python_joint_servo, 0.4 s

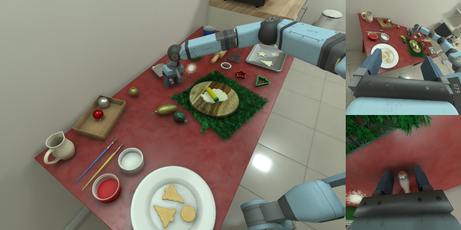R joints 31 79 -47 67 -92 65 -125, 490 -817 23, 11 -1 -99, 94 32 10, 52. L joints 62 33 -43 111 -85 54 7, 564 47 423, 16 -95 -27, -89 -26 38, 94. Torso joints 243. Camera 629 -70 657, -12 -63 -77, -98 19 0
right.servo_j([0.534, 1.374, -0.821, 1.166, -1.597, 1.143, -2.174])
right.gripper.move(0.052)
left.servo_j([1.082, 0.568, -0.756, 1.940, -1.476, 0.934, 0.121])
left.gripper.move(0.094)
torso.move(0.243)

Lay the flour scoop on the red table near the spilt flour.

right.servo_j([0.537, 1.485, -0.800, 1.298, -1.555, 1.190, -2.118])
